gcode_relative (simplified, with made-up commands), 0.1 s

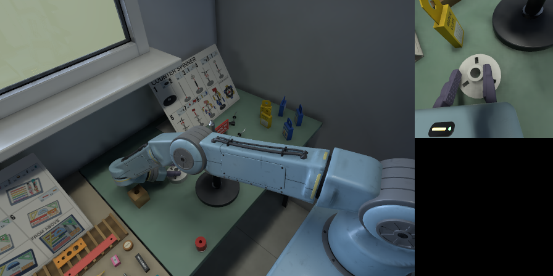R 638 59 34, -33 -78 -53, -92 39 1, 43. Base. Camera 126 354 738, 54 -49 -69, -73 -68 -8

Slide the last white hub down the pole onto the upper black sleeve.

G91 G1 X0.3 Y-0.4 Z-0.1 A0.0 B0.0 C0.0 S3.0
